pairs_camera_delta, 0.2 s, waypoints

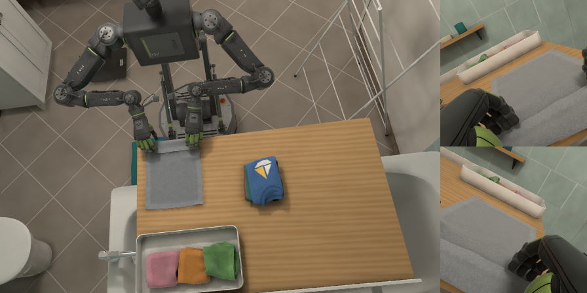R -288 -14 1525, 35 59 73, 3 77 -64, 46, tips 15 16 124, 21 77 125, 4 78 125, -13 78 122, -28 80 109. L -137 -33 1516, -11 64 76, -3 -77 64, 46, tips 15 -16 124, 21 -77 125, 4 -77 125, -12 -78 122, -28 -80 109. Base. Camera 2248, -11 -37 -92

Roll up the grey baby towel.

R: position x=-1 y=+1 z=+4 grip=+1 thumb thumb_x=+0 thumb_y=+0 thumb_z=+0 index index_x=+0 index_y=+1 index_z=+0 ring ring_x=+0 ring_y=+0 ring_z=+0 little little_x=+0 little_y=+0 little_z=+0 | L: position x=+1 y=+1 z=+4 thumb thumb_x=+0 thumb_y=+0 thumb_z=+0 ring ring_x=+0 ring_y=+0 ring_z=+0 little little_x=+0 little_y=+0 little_z=+0 | base forward=+0 left=+0 turn_left=+0.0
